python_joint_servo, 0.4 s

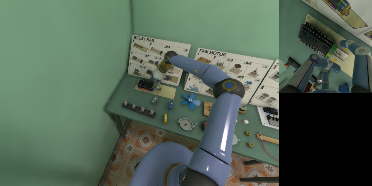R joints 14 68 70 76 130 -63 -41, 579 282 53, -2 32 -95, 2 -95 -32, 70, tips 0 28 103, 44 26 147, -43 25 147. Torso joints 471. Base. Head 20 53. Camera 10 177 687, 57 21 -80, 35 -94 0
arm.servo_j([0.240, 1.185, 1.220, 1.324, 2.272, -1.104, -0.710])
arm.gripper.move(0.070)
arm.move_thumb(0.000, 0.028, 0.103)
arm.move_index(0.044, 0.026, 0.147)
arm.move_middle(-0.043, 0.025, 0.147)
torso.move(0.471)
base.move(0.000, 0.000, 0.000)
head.move(0.352, 0.921)

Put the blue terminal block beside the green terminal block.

arm.servo_j([0.479, 1.058, 1.310, 1.600, 2.319, -1.078, -0.689])
arm.move_index(0.044, 0.026, 0.146)
arm.move_middle(-0.044, 0.025, 0.147)
